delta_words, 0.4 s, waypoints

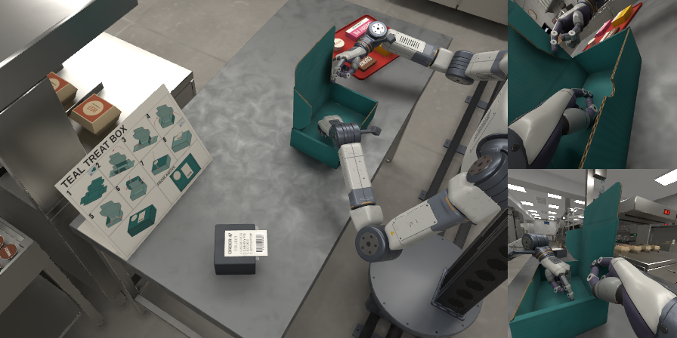R 307 1070 1126, -19 66 -73, -86 -47 -20, 0, tips 33 78 95, 31 107 122, 5 40 64, -10 38 58, -22 37 54. L 264 1170 968, -2 99 16, 14 16 -98, 0, tips 33 -78 94, 29 -110 121, 6 -40 64, -10 -37 59, -22 -38 54. Base. Camera 2010, 0 81 58, 100 0 0

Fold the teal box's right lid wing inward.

R right 35 down 3 away 7 tipaway 0t500501501i499505498m500500500r500500500l500500501 L down 12 near 3 tipnear 3t500500500i498516505m500500500r500500500l500500500 B500500500
